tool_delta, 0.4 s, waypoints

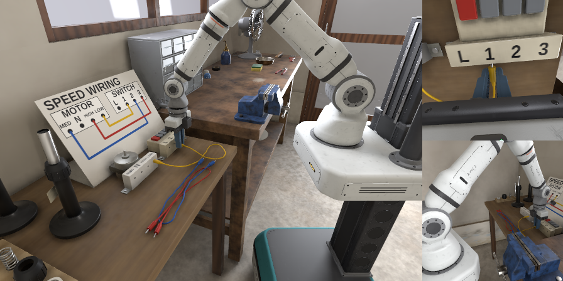R -120 474 820, 0 100 0, 40 0 92, 11. Camera 514, 0 49 87, 100 0 0

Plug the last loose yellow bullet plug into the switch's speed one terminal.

R506500500500500500490
